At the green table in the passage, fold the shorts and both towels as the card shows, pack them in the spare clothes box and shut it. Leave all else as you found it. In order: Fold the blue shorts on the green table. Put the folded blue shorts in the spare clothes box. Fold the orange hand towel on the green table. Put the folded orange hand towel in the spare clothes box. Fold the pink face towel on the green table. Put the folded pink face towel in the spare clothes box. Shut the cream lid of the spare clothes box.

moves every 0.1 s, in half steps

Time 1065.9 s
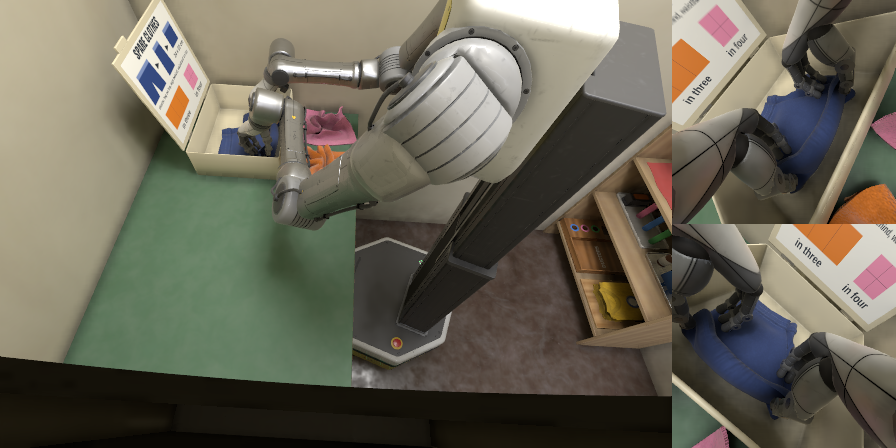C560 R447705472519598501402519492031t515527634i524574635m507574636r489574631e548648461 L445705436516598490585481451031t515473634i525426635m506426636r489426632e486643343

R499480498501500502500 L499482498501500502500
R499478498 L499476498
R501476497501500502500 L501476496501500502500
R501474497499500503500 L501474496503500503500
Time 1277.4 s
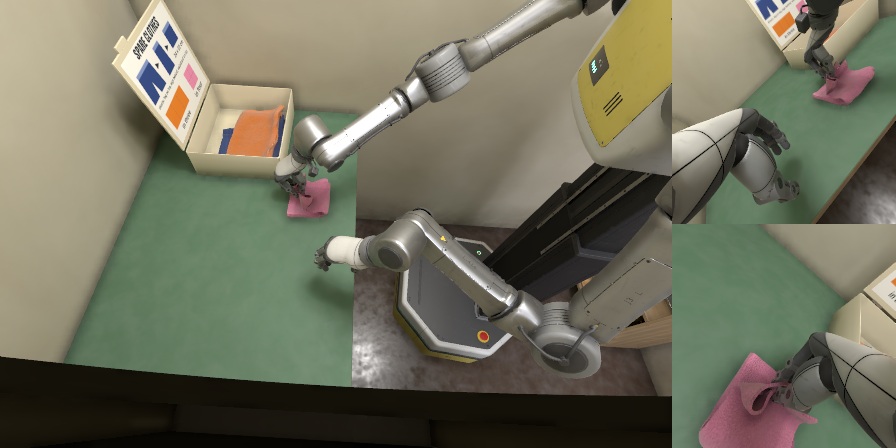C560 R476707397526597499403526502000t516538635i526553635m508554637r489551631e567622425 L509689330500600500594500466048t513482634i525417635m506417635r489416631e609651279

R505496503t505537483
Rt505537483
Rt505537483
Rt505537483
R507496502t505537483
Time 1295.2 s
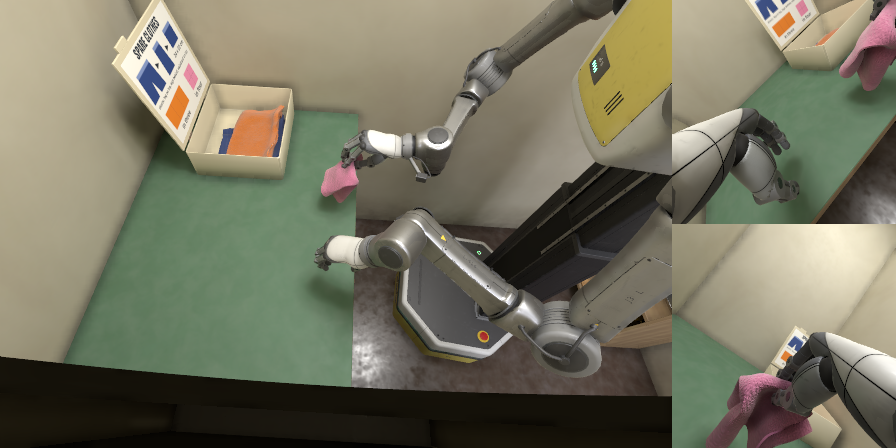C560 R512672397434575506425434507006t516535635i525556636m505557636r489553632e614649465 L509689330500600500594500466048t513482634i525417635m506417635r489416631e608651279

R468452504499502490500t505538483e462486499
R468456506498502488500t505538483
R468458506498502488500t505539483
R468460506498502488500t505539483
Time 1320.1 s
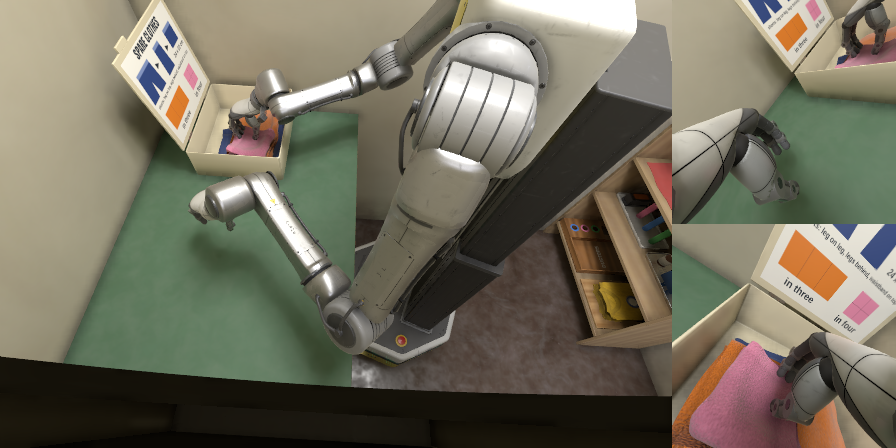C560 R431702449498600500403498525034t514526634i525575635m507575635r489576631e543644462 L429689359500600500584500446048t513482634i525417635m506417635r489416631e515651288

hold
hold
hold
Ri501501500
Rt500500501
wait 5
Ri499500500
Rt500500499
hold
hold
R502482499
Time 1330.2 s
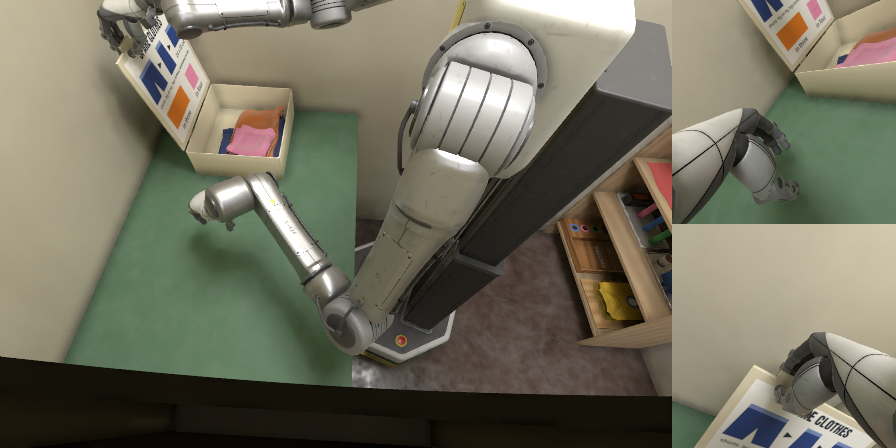C560 R381621433471596506406471518004t518545630i524563633m507567634r489571631e499603460 L429689359500600500584500446048t513482634i525417635m506417635r489416631e515651287

R529492499502500506500t496481505i501512503r500502501
R532494501502500506500t496481505i501511503
R534496500502500506500t499493502i500503501
R535498499500500506500t500501500i500499500e521520521
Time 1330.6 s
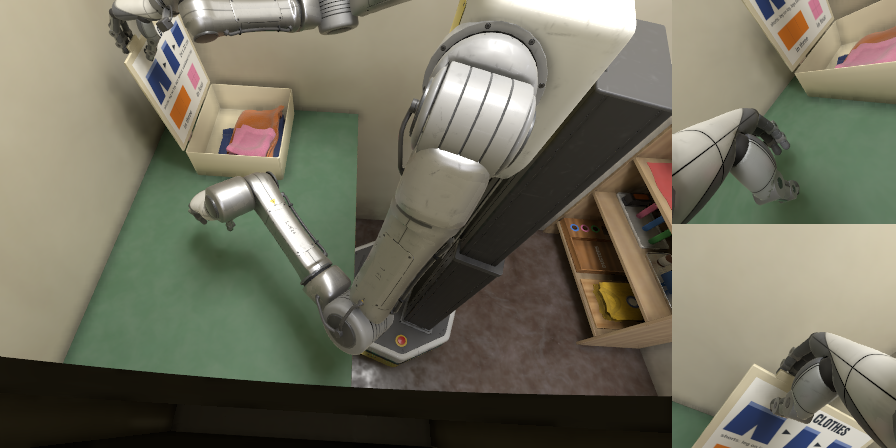C560 R387620433467594507408466518032t514526635i525575636m507573635r489574632e504608463 L429689359500600500584500446048t513482634i525417635m506417635r489416631e515651287

R535498499500500506500i500498499
R535498499502500508500
R535498498502500508500i500499500r500499499
R535498499500500506500
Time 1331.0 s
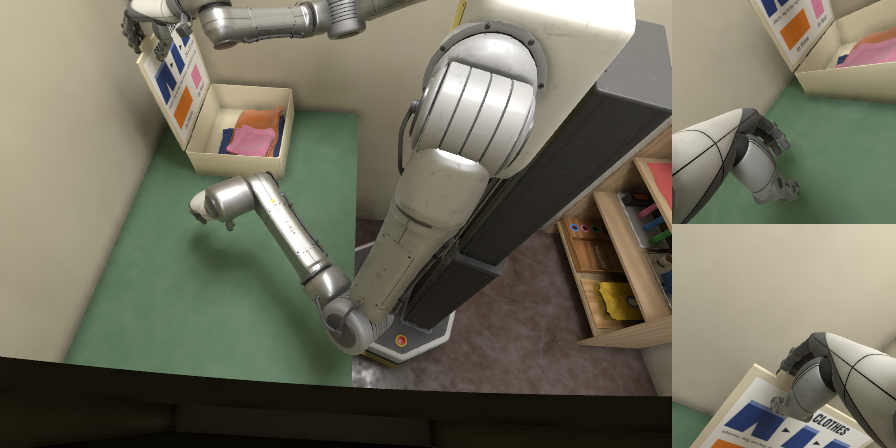C560 R394620433461592508410460518028t515529634i525573635m507573635r489574632e509613467 L429689359500600500584500446048t513482634i525417635m506417635r489416631e515651287

R535500499500500506500
R534500500502500506500r500499500
R529500499502500506500
R527500500
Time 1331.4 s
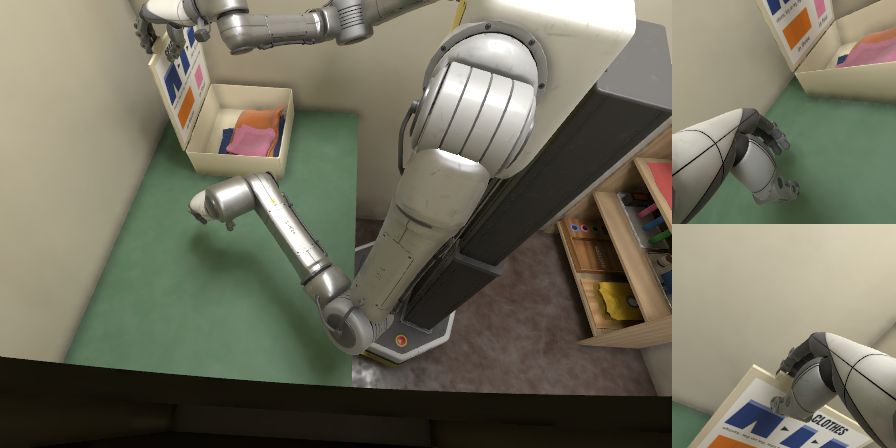C560 R401620432457590509412456517028t515529634i525572636m507573635r489573631e514618469 L429689359500600500584500446048t513482634i525417635m506417635r489416631e515651287

R525502499501500504500r500499500
R515502500
R506500500
Rr500501500
hold
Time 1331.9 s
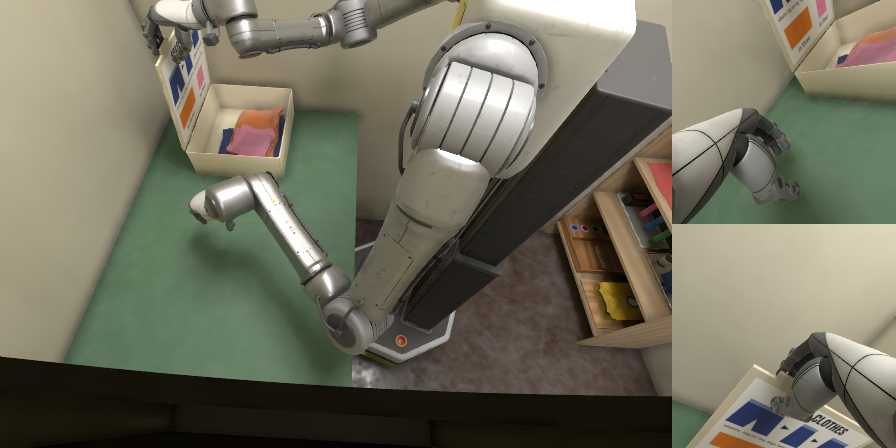C560 R403620432455589509413454517028t515529634i525572636m507573635r489573631e516620470 L429689359500600500584500446048t513482634i525417635m506417635r489416631e515651287

hold
hold
Re500506492
Rr500499500e503524470
Re508536451
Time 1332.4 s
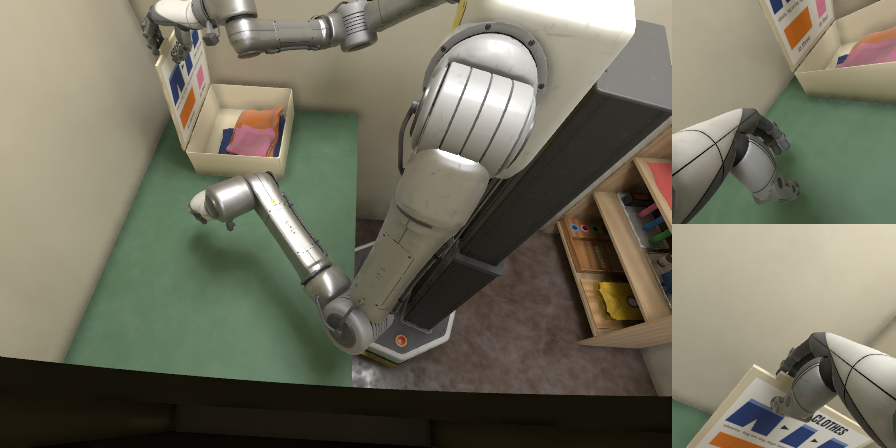C560 R403620432455589509413455517028t515529634i525572636m507573635r489574631e517623467 L429689359500600500584500446048t513482634i525417635m506417635r489416631e515651287

Re507532450
hold
hold
hold
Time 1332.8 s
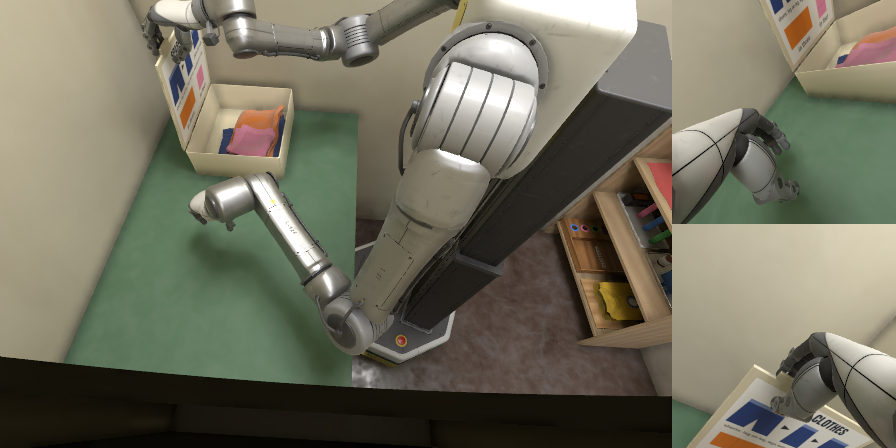C560 R403620432456589509412455517028t515529634i525572636m507573635r489573631e518627461 L429689359500600500584500446048t513482634i525417635m506417635r489416631e515651288

R517500501501500504500e510504512
R531504499500502508500e522514516
R539506498500502508500e528522510
R539508498500502508500
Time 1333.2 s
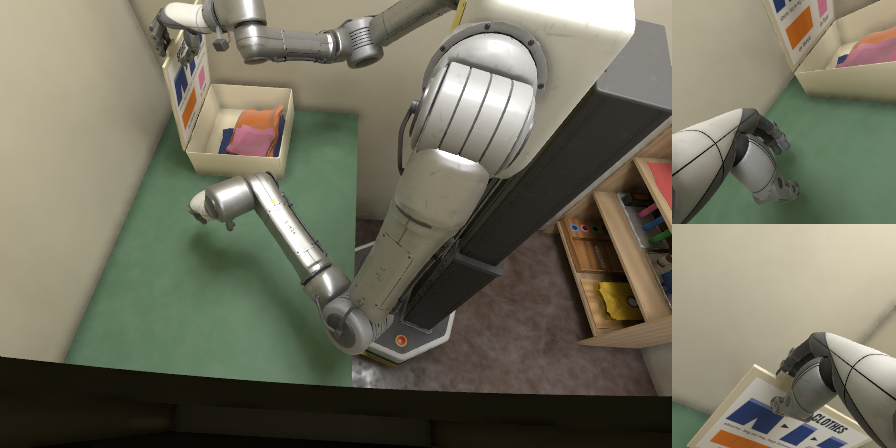C560 R407621432452587510414451518028t515529634i525572636m507573635r489573631e522630463 L429689359500600500584500446048t513482634i525417635m506417635r489416631e515651287

R541510498502504508500
R542512500502504508500
R542512500502502508500
R544514499501502510500
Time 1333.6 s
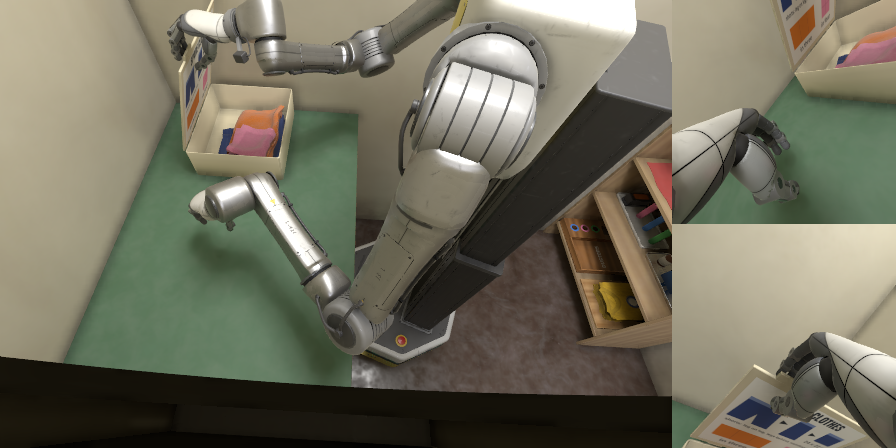C560 R417624431447584512418445518028t515529634i525572636m507573635r489573631e530636463 L429689359500600500584500446048t513482634i525417635m506417635r489416631e515651287

R546516498501504510500
R546518498503504510500
R545520496503502510500e545524503
R545522496503502510500e547522502
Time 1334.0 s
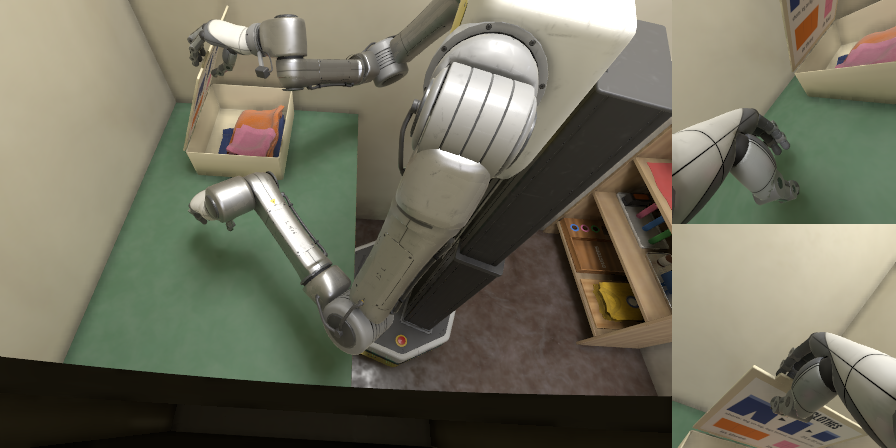C560 R426627431441579515423439519028t515529634i525572636m507573635r489573631e541643462 L429689359500600500584500446048t513482634i525417635m506417635r489416631e515651288

R546524498502502508500e550524499
R546526498502502508500e551522497
R545528496503502510500e554520498
R543530497501500510500
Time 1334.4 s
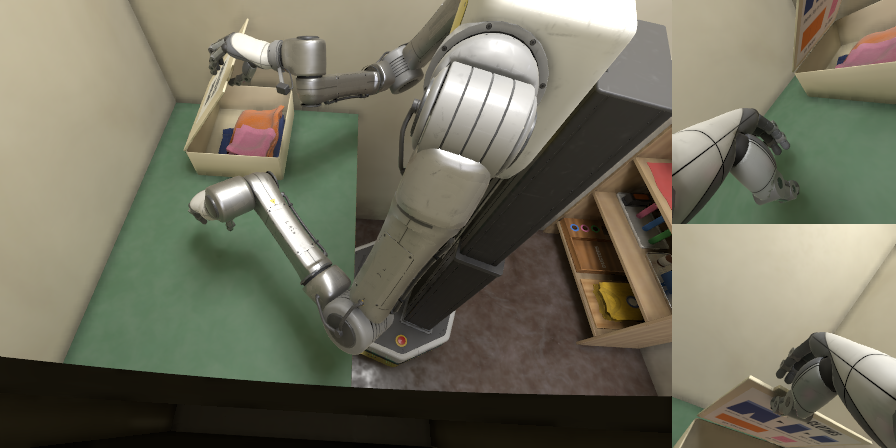C560 R435633430436575518428433519028t515529634i525572636m507573635r489573631e553648462 L429689359500600500584500446048t513482634i525417635m506417635r489416631e515651288

R542532500500500508500
R542532500502500508500
R539534498502500508500
R537534499502500508500
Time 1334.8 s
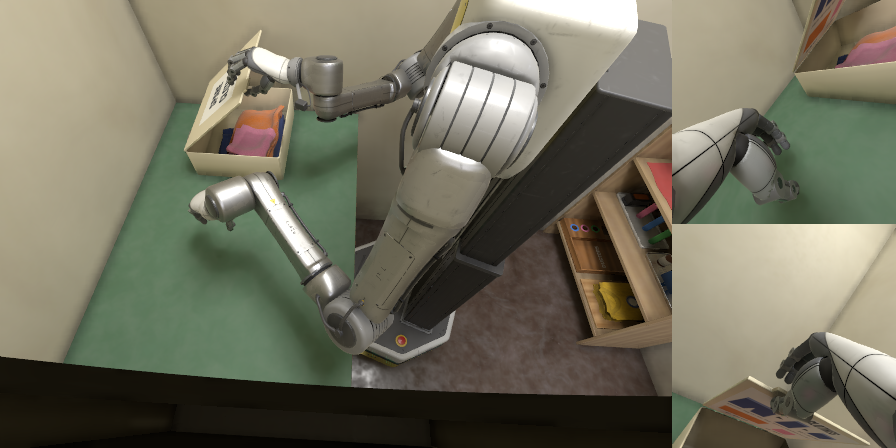C560 R444640430431570518432429518028t515529634i525572636m507573635r489573631e565652461 L429689359500600500584500446048t513482634i525417635m506417635r489416631e515651288

R535536499502500508500e546508500
R533536498502500508500e543506503
R531536499500500508500e542506500
R531538499500500506500e539504498
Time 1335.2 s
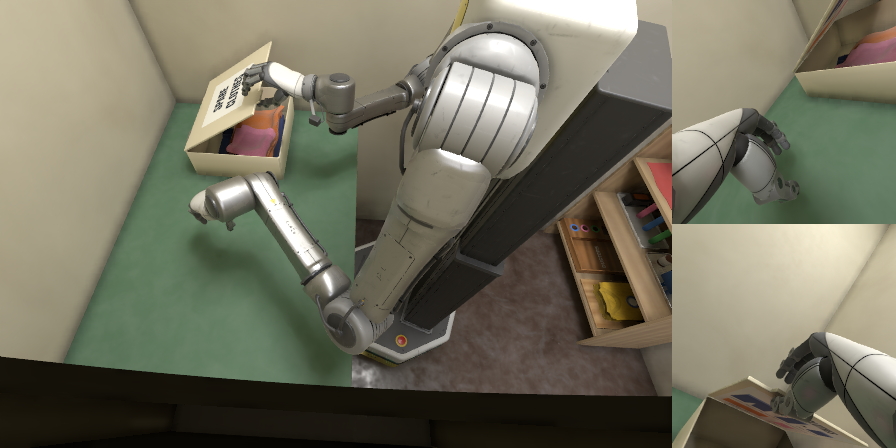C560 R450648430427566520437425517028t515529634i525572636m507573635r489573631e576653461 L429689359500600500584500446048t513482634i525417635m506417635r489416631e515651288

R529538499502500506500
R525536499502498506500
R523534499501498504500
R523534499501498504500
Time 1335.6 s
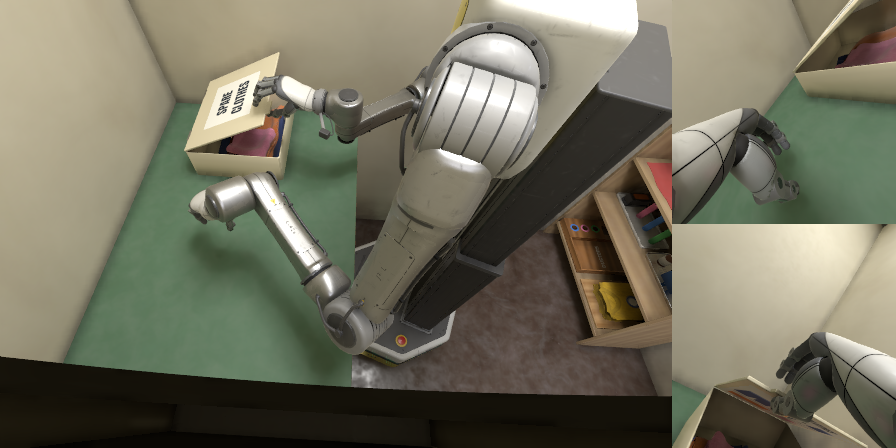C560 R455655429425563520439422516028t515529634i525572636m507573635r489573631e583654461 L429689359500600500584500446048t513482634i525417635m506417635r489416631e515651288

R520532498501498504500
R516532499501498504500
R517532501
R515528500499500503500
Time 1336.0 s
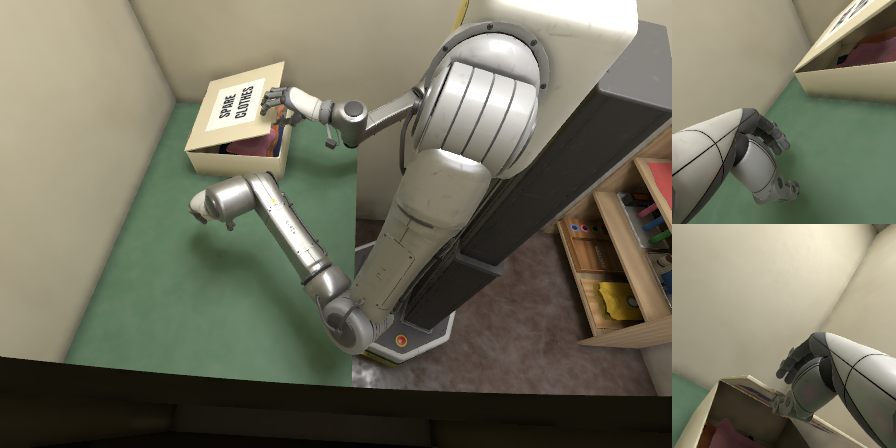C560 R459664429423560520441420515028t515529634i525572636m507573635r489573631e587653462 L429689359500600500584500446048t513482634i525417635m506417635r489416631e515651288

R508516500t500500499
R504502501501500502500
hold
Rt500501500
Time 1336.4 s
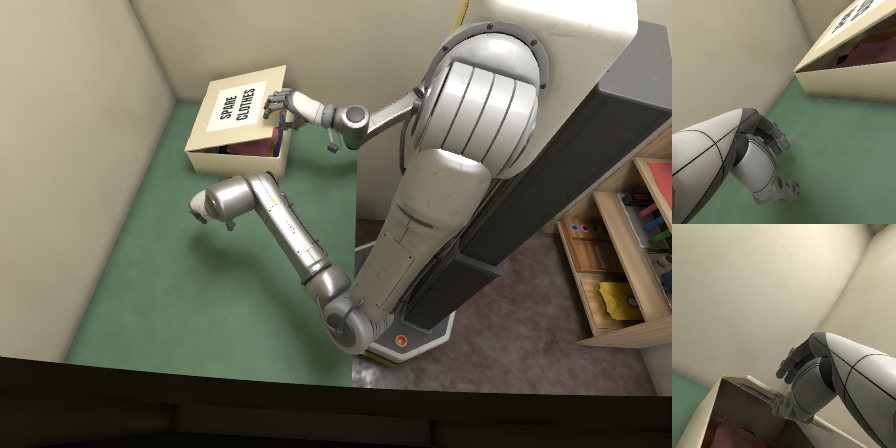C560 R460666429422559520443419515029t515528634i525572636m507573635r489573631e588653462 L429689359500600500584500446048t513482634i525417635m506417635r489416631e515651288

hold
hold
R500498500t500502500
hold
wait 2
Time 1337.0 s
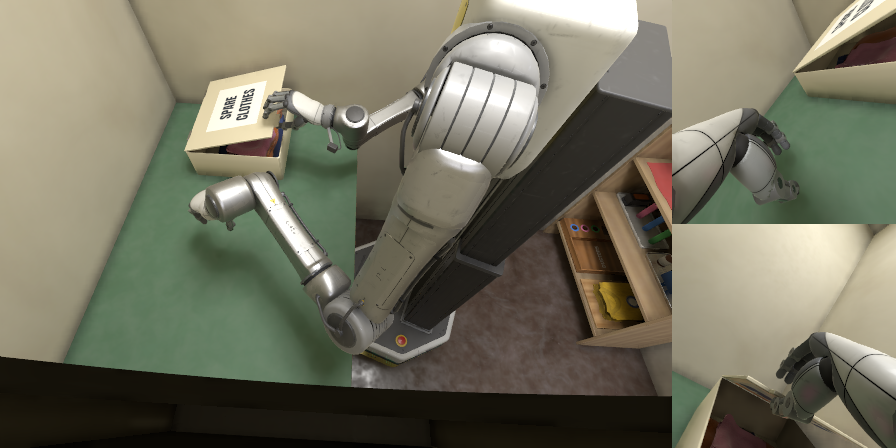C560 R460666429422559520443420515029t515528634i525572636m507573635r489573631e588653462 L429689359500600500584500446048t513482634i525417635m506417635r489416631e515651288

R504506499t500503500
R506516500501500502500
R507520502
R507522502501500502500
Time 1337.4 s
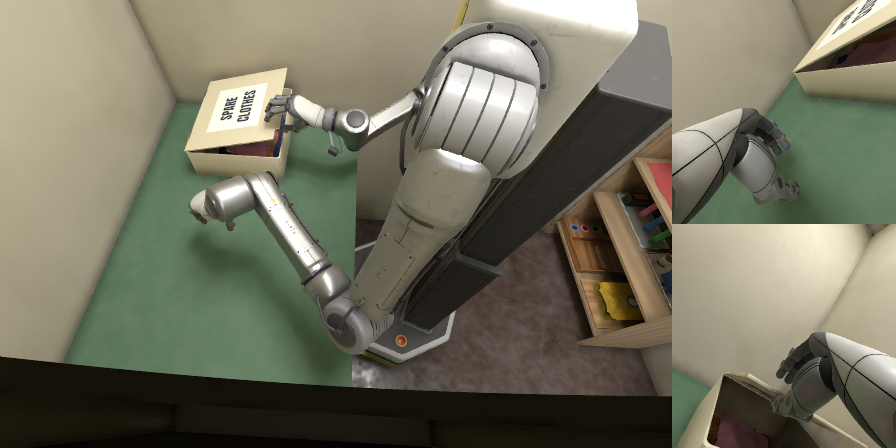C560 R461669429421558520443419515027t515530634i525572636m507573635r489573631e588653463 L429689359500600500584500446048t513482634i525417635m506417635r489416631e515651288

R508526500501500502500
R508526500501498504500
R508526500
R508526500501500502500
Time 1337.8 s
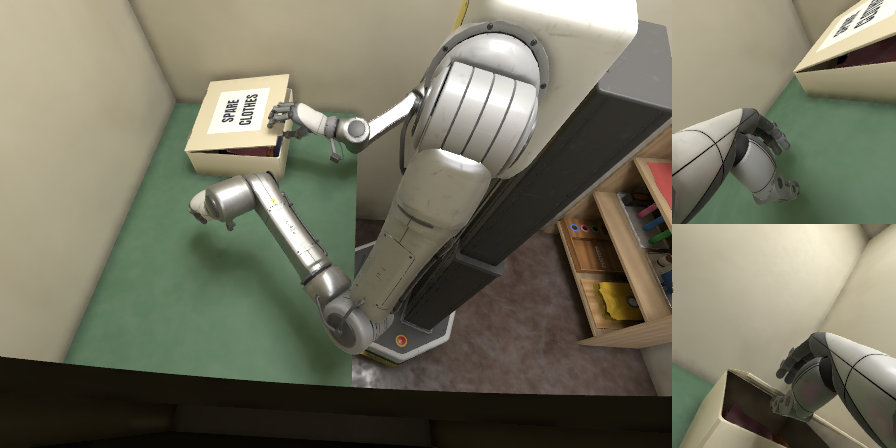C560 R462675429420557520445418514027t515530634i525572636m507573635r489573631e587652464 L429689360500600500584500446048t513482634i525417635m506417635r489416631e515651288

R508526500501500504500t500500499
R508524500501500504500
R508522500
R506518498501500502500
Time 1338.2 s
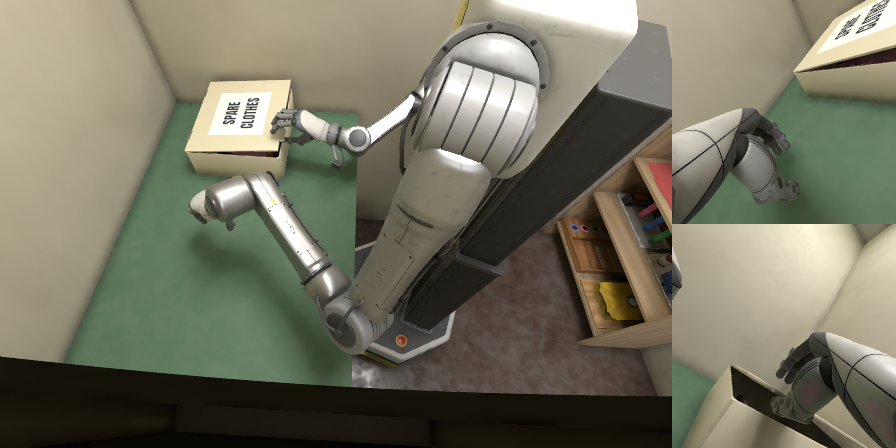C560 R463681429419555520447416513027t515529634i525572636m507573635r489573631e587652464 L429689359500600500584500446048t513482634i525417635m506417635r489416631e515651288

R504514499501500502500
R504508501t500500501
R506508500501500502500
R506510500
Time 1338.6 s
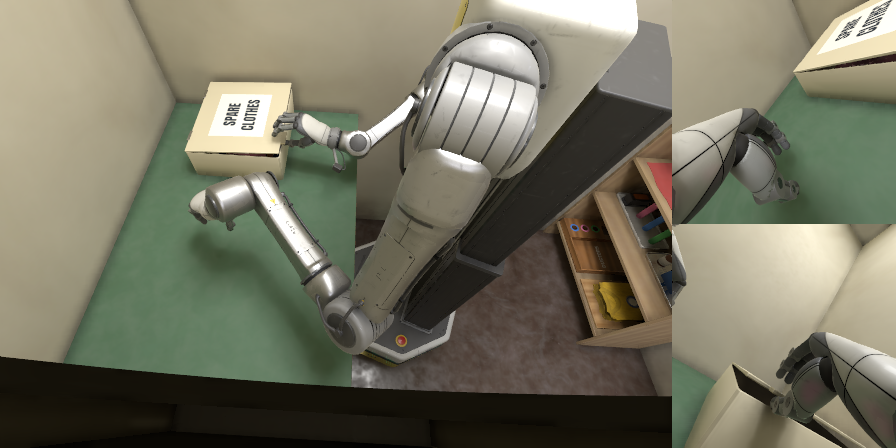C560 R464683429418553520448415513028t515529634i525572636m507573635r489573631e586652464 L429689359500600500584500446048t513482634i525417635m506417635r489416631e515651288

R506510498
R506510498
R506510500
R506510500501500502500
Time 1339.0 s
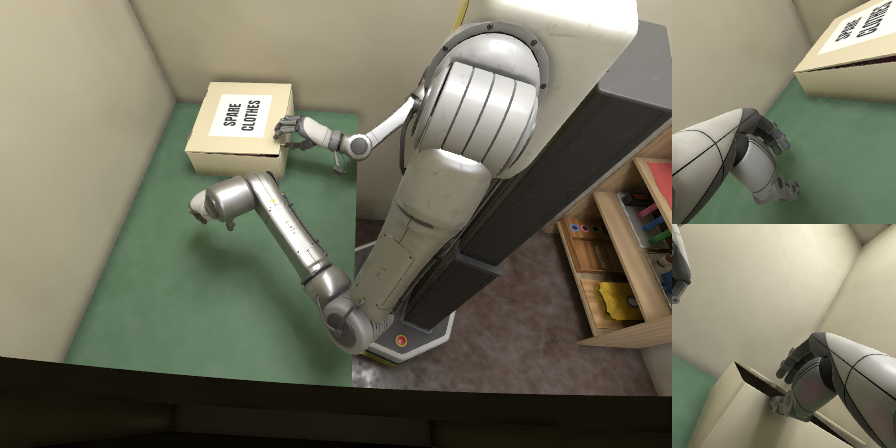C560 R465686429418553520448415513028t515529635i525572636m507573635r489573631e586653464 L429689359500600500584500446048t513482634i525417635m506417635r489416631e515651288

R504508501
R504506501
R504504499
hold
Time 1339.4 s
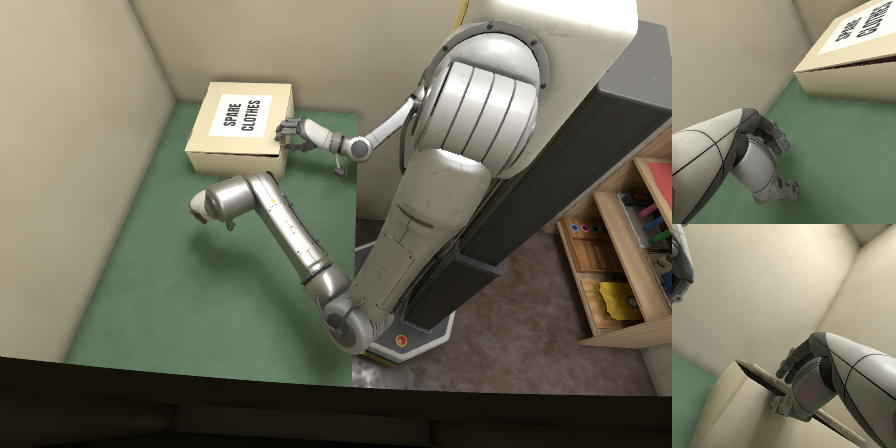C560 R465687429417552521449415513028t515529635i525572636m507573635r489573631e585653464 L429689359500600500584500446048t513482634i525417635m506417635r489416631e515651288

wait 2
R503500501
R503504501
R502506499
R502506499
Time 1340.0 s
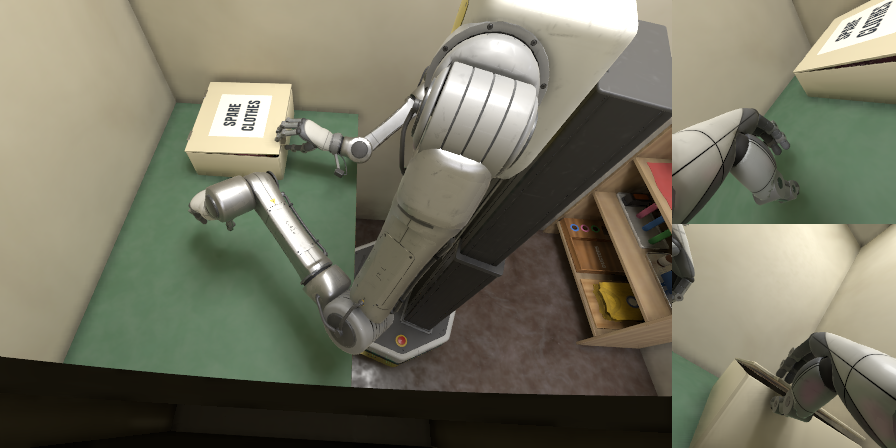C560 R465688429417552521449415513028t515529635i525573636m507573635r489573631e585653463 L429689359500600500584500446048t513482634i525417635m506417635r489416631e515651288

R502506499
R502508499m500499500
R502508499
R502508499
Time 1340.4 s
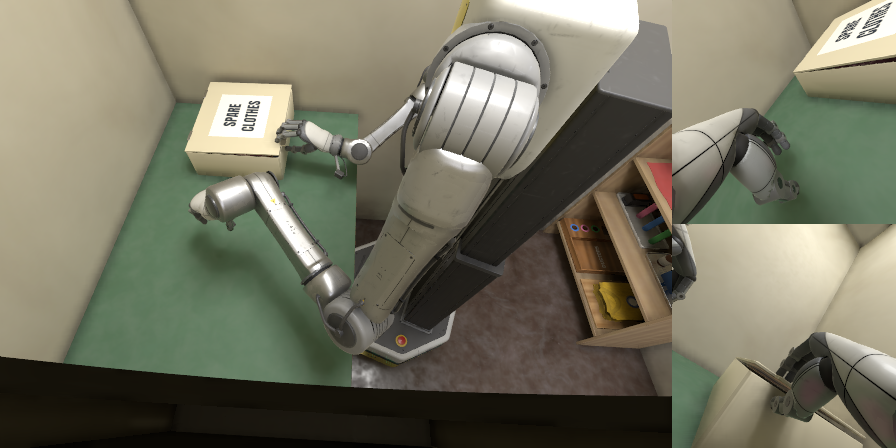C560 R465690429417552521449415513029t515529635i525574636m507574636r489573631e585653463 L430689359500600500584500446048t513482634i525417635m506417635r489416631e515651288

R502510499i500498499
R502510499m500497500
Ri500497499
Ri500496499m499496499
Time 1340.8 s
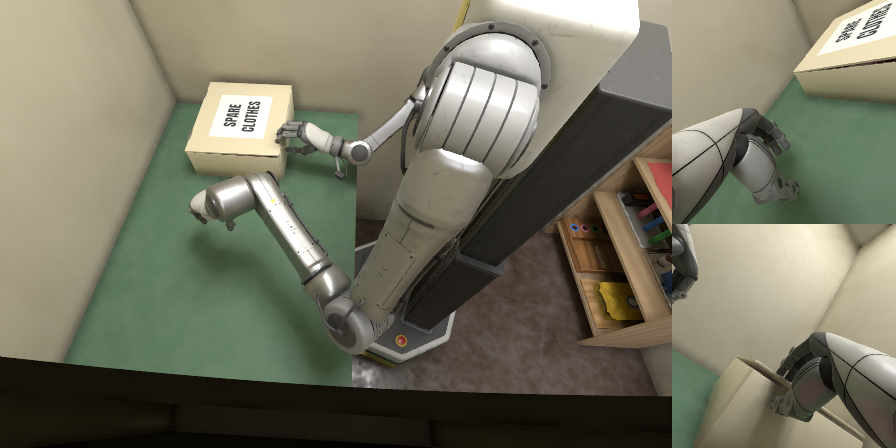C560 R466691429417552521450414512030t515529635i525575635m507575636r489573631e584653463 L429689359500600500584500446048t513482634i525417635m506417635r489416631e515651288

Rm499495499
Ri500495500
Rm500495499
R502506499m500495499
R502508499i499495499m500495499
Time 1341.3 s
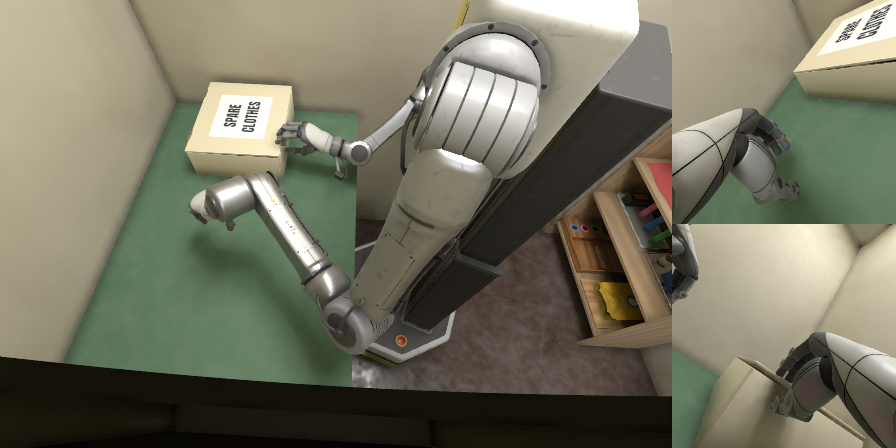C560 R465691429417552521450414513029t515529635i525574636m506574636r489573631e584653463 L429689359500600500584500446048t513482634i525417635m506417635r489416631e515651288

R502510499
R502512499i499495498m500494498
R502512499
R502510499
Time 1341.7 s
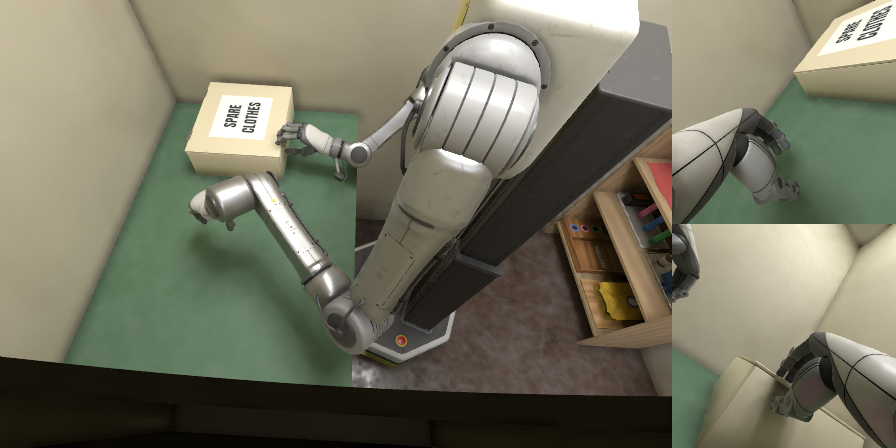C560 R465692429417552521450414513029t515529635i525574635m506574635r489573631e584653463 L429689359500600500584500446048t513482634i525417635m506417635r489416631e515651288

hold
Rm500493498
Ri500494499
Rm500492498
hold
R502510499m500491498
R502512499i499493499
R502512499499500496500
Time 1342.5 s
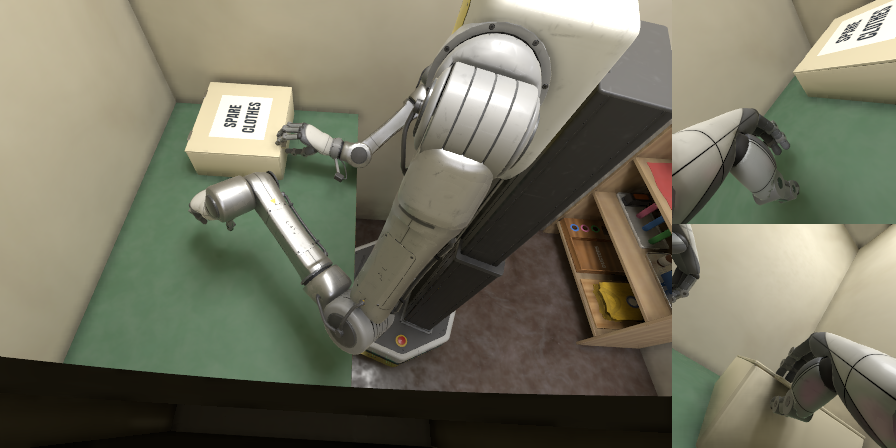C560 R466692429417551521450414512029t515529635i525574636m506575636r489573631e583653462 L430689359500600500584500446048t513482634i525417635m506417635r489416631e515651288

R500514500m500490498
hold
Ri499492498m500489497
Ri499491498
Rm500488497
Rm500488497
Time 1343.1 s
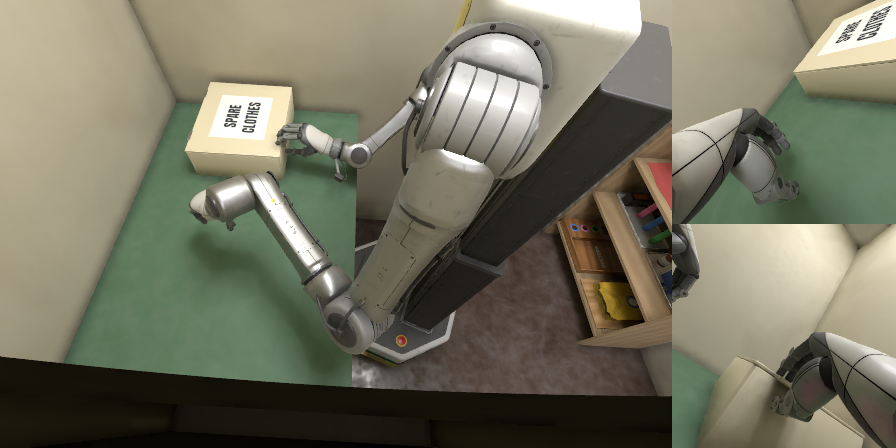C560 R465692429417551521451414513029t515529635i525574636m506575636r489573631e583653462 L430689359500600500584500446048t513482634i525417635m506417635r489416631e514651288

R502508499i499491498m500487497
R502504499
R502498499i499491498m500487496
R504494501
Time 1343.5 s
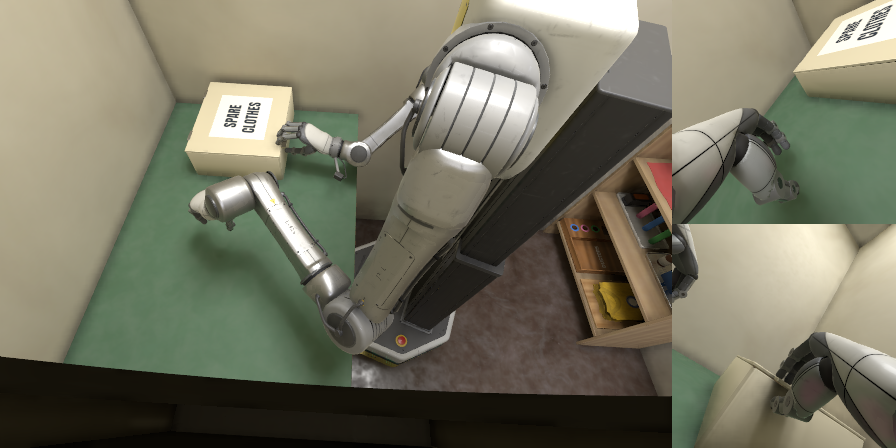C560 R465691429417552521450415513025t515529635i524570635m507571635r489573631e584653463 L429689360500600500584500446048t513482634i525417635m506417635r489416631e515651288

R508492500
R510490499i500496499
R510488499i500499500m500496498
R508488500i501504501m500499499
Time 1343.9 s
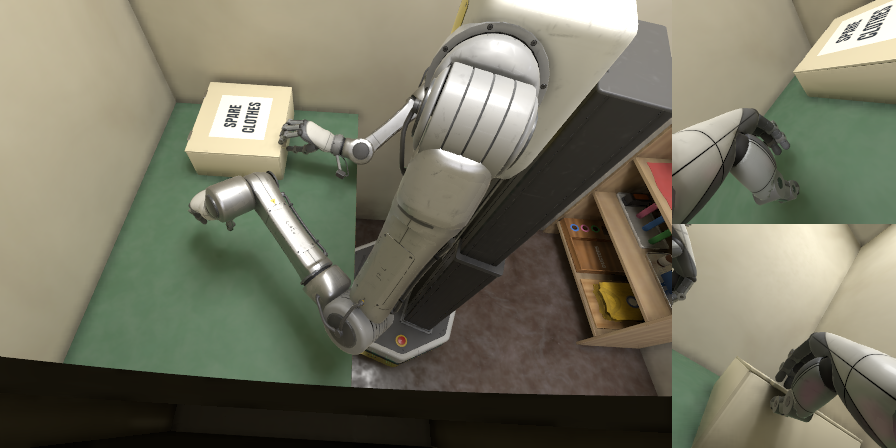C560 R467689429418553521449415513019t515529635i524566634m506563632r489573631e586653463 L429689359500600500584500446048t513482634i525417635m506417635r489416631e515651288

Ri501506501m500507502
R504498501i501506501m500509503
Rm500508503
hold
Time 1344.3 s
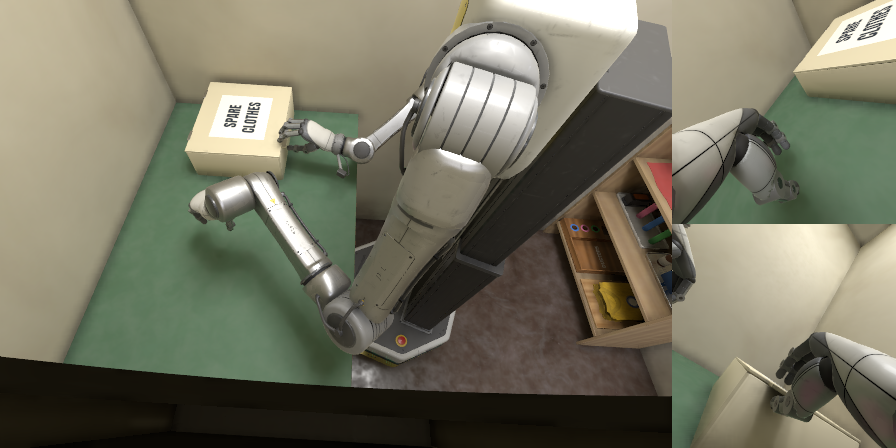C560 R467689429418553521449415513027t515529635i525572635m507572635r489573631e587653464 L429689359500600500584500446048t513482634i525417635m506417635r489416631e515651288

Ri500501500 Lt500501500i500498500m500498500r500498500
R508498498t499496500i500504500m500504500r500504500 L504496499t499505500i500494500m500495500r500495500
R512496498499500498500t499492500i500508500m500508500r500507500 L506494498t499508500i500491500m500492500r500492500
R516496497t498490499i500510500m500510499r500510500 L506492500t498511500i500489500m500490500r500490500
R516496497499502498500t498489499i500511500m500511500r500511500 L506492500t498511500i500489500m500489500r500489500
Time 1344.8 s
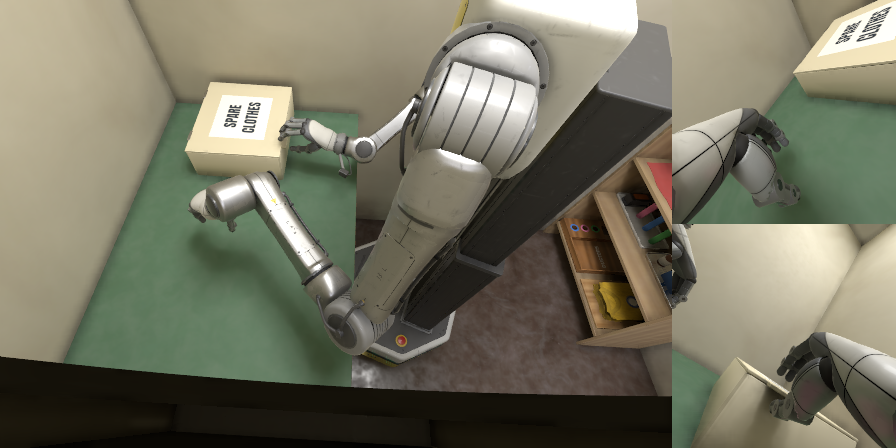C560 R469688429418554520448416513041t514523634i525579635m507579635r489580631e589652464 L430688359500600500584500446064t512489634i525409635m506409635r489409631e515651287

R516496497499502496500t498489499i500511500m500511500r500511500 L506492498t498511500i500489500m500489500r500489500
R518496497t498489500i500511500m500511500r500511500 L508492498t498511499i500489500m500489500r500489500
R520496496499502498500t498489500i500511500m500511500r500511500 L508492498t498511499i500490500m500489500r500489500
R518494497499502496500t498489500i500511500m500511500r500512500 L508490500t498511499i500491500m500489500r500489500
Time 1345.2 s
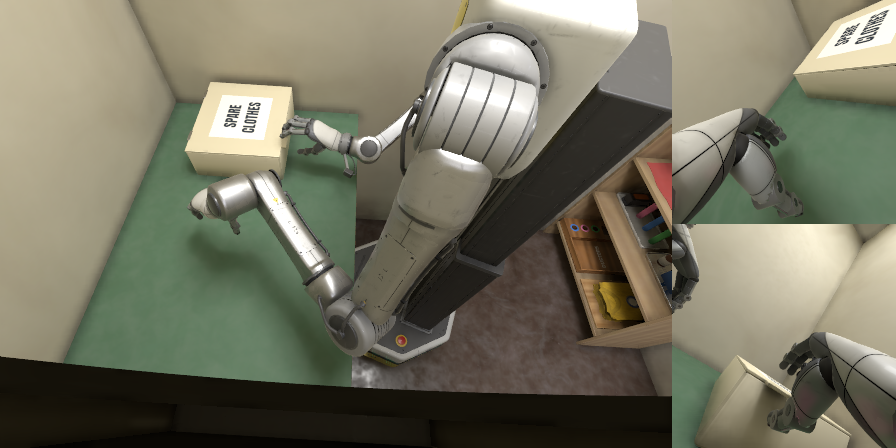C560 R473688428420556521446417515068t512509634i525593635m507593635r489593631e592652463 L431687359500600500584500446092t510503634i525394636m506395635r489394631e516651287

R518492497t498488500i500511500m500512500r500512500 L506490500
R520494496499500496500t498488500i500510500m500512500r500511500 L508490498i500497500
R519494494t498489500i500511500m500511500r500511500 L508490498i500499500
R519492494499502496500t499492499i499506500m500509500r500508500 L508490498
